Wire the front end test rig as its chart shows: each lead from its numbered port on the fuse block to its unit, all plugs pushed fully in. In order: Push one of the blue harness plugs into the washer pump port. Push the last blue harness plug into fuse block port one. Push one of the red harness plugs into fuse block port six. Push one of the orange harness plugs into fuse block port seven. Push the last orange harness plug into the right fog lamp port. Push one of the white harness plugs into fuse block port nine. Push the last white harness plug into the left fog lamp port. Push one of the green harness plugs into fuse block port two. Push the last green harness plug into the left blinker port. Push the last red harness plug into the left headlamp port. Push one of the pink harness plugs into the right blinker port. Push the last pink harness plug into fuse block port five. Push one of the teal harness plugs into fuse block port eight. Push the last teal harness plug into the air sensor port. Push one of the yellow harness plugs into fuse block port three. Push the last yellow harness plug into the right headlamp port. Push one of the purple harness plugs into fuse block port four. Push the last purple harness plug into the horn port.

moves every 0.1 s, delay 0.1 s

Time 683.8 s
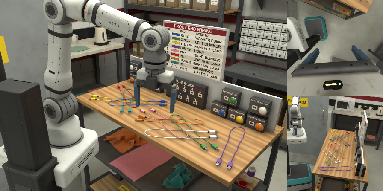C524 R507600441500600500593500464110e427524485

hold
B500500495
B501500483
B502500464
R500500500 B502500444
R500500499 B503500426
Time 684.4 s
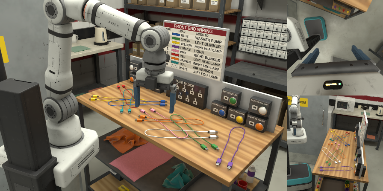C524 R506599439500600500592500462110e427524485

R499500498 B503500412
B504501403
B503503403
B503503409
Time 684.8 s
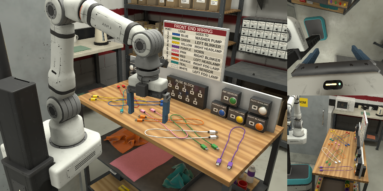C524 R500600424499600500585500447110e429524482

B504502417
B503504436
B501506458
R497499501 B505505473
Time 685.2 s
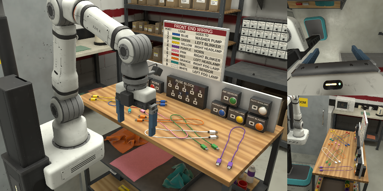C524 R491600410499600500576500434110e430524478

B515505480
R503500502 B527505482
R502499504 B537505478
B543504475
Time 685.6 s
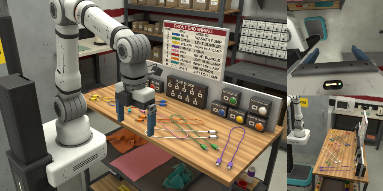C524 R492600413500600500574500433110e434524483

B544503472
B541502469
B534502470
B523502472
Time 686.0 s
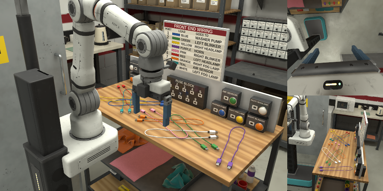C524 R504599426500600500573500432110e446524495

R499500498 B511502475
hold
hold
R501500501
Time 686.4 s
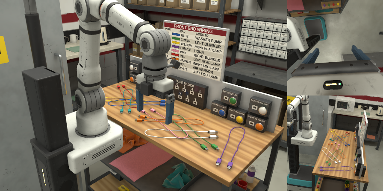C524 R505599427500600500571500430110e450524499

hold
hold
hold
hold
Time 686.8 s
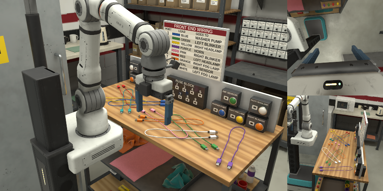C524 R505599427500600500570500429110e450524499

B500500500
R500501500
R500506500e500506500
R500512500e500512500
R500517500e500518500
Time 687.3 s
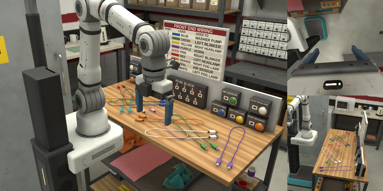C524 R505601427500600500570500429110e450525499

R500521500e500520500
R500526500e500521499
R500524500e500521500
R500522500e500521500
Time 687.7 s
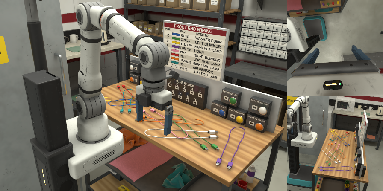C524 R505610427500600500570500429110e450533499

R500521500e500521500
R500520500e500521500
R501520500e500521500
R500521500e500521500
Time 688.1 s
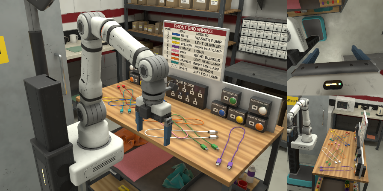C524 R505619427500600500570500429110e450542499

R500520500e500521500
R500520500e500521500
R500520500e500521500
R500521500e500521500
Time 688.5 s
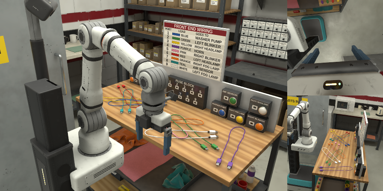C524 R505628427500600500570500429110e450551499

R500520500e500521500
R500521500e500521500
R500521500e500521500
R500520500e500521500
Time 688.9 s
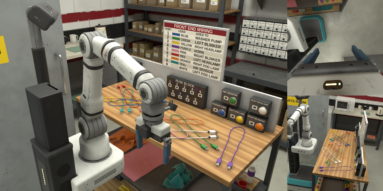C524 R505637427500600500570500429110e450560499

R500520500e500521500
R500518500e500521501
R500514500e499521501
R500508500e499514501
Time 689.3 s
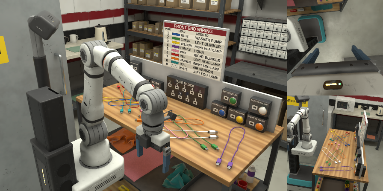C524 R505645427500600500570500429110e450569499

R500503501
hold
hold
hold
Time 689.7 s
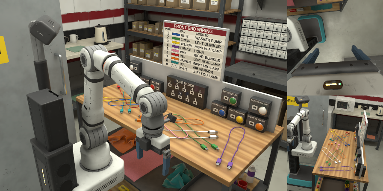C524 R505647427500600500570500429110e450572499

R500501500
R500501504500501500460
R501502515501502499460
R502503529502503498460
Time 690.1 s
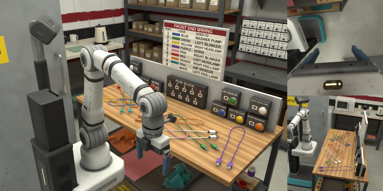C524 R505648428500600500570500428106e450572499

R503504543502505497460
R504505552503506497460
R505505557503507496465
R505505557504507496500
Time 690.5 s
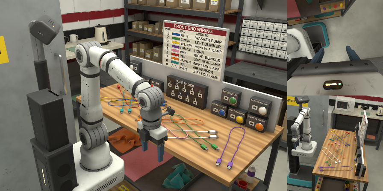C524 R506650447504600503564500423070e443571509

R504505557504507496500
R504505557503507496500
R504505558503507496500
R504505558504506496500
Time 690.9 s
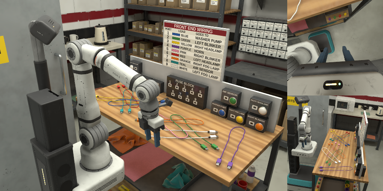C524 R507652471510599506556499417048e431571519

R505505557504506496500
R505505557503507496500
R505505558503507495500
R505505558503507495500
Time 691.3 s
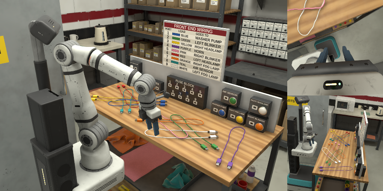C524 R509655495517598508547499412048e417573523

R505505556503507496500
R503504541503505497500
R502502519
hold
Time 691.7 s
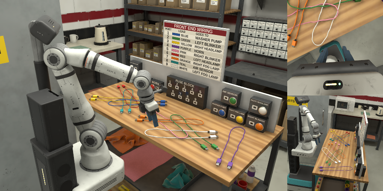C524 R510657514523597509540500408048e408575516

R501499500
hold
hold
R506500511
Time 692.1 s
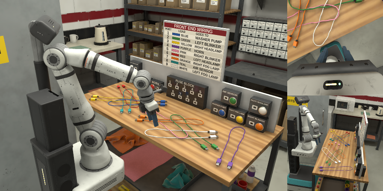C524 R510657514523597510540500408048e408575516

R512500523
R518500535
R521501544
R521501551500501499500
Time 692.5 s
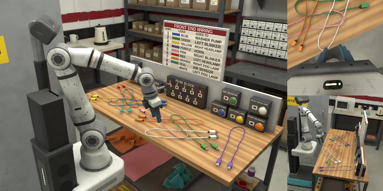C524 R515656525523597510540500408048e412574512

R519502554501502498500
R513503556502504497500
R509505556502506496500
R503506557502507495500
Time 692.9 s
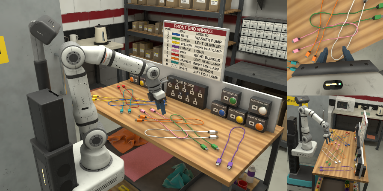C524 R522658548526596509535499406048e425571508

R499506557503508494500
R497507556503508494500
R496508556503509494500
R495508556502509494500
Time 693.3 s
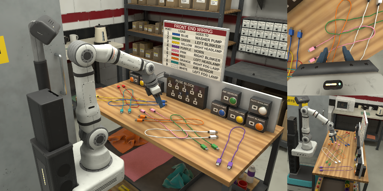C524 R522660571535593508524499403048e435571510

R495507556502509493500
R495507555502509493500
R495508555501509494500
R496509555501509494500
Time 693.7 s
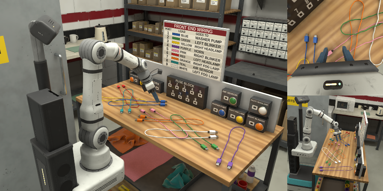C524 R519663595545589504511500401048e445571521

R497510554501508493500
R499511548501508494500
R502513540500507495500
R505515526500504497500
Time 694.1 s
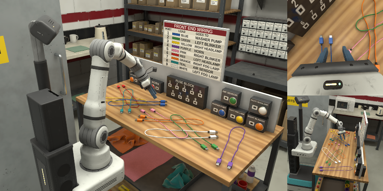C524 R518667616553585499498500400048e452575540

R506514513
R505507503501500499500
R502502500
hold
